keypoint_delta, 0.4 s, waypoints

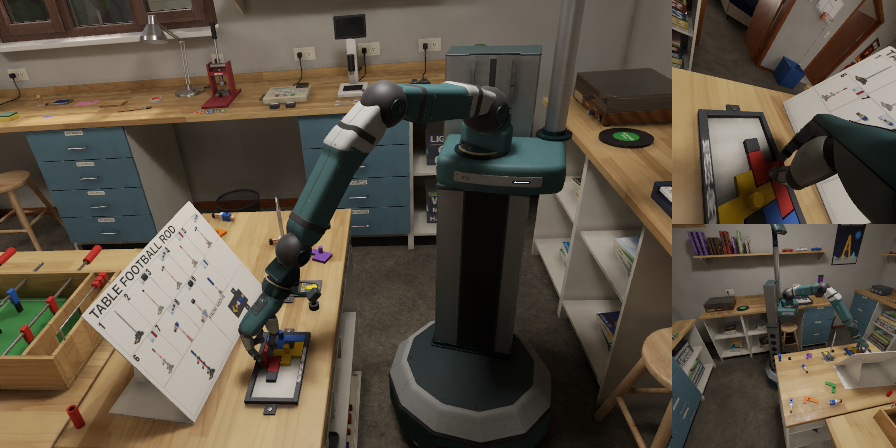R -223 774 779, 2 100 -5, -84 -1 -54, 1, tips 15 35 125, 16 59 125, 7 44 67. Base. Camera 1608, -5 51 86, 100 9 0

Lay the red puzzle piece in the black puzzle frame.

R500501500510499507490499493t500492500i499507500m500501502 B500500500
